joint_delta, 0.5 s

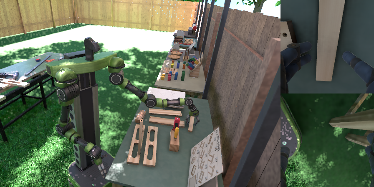R joints -11 -23 107 18 -101 23, 313 -134 590, 33 10 -94, 92 -27 29, 126, tips 0 -75 146, 12 74 147, -12 74 147. L joints 43 48 50 14 -61 159, 623 693 824, 0 0 -100, 91 41 0, 52, tips 0 35 145, 12 -34 147, -12 -34 146. Torso joints 512. Base. Camera 1211 -748 1867, -59 67 -46, 73 68 6

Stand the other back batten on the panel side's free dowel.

L499501449506546487501t500501500i500500500m500500500 B500500500
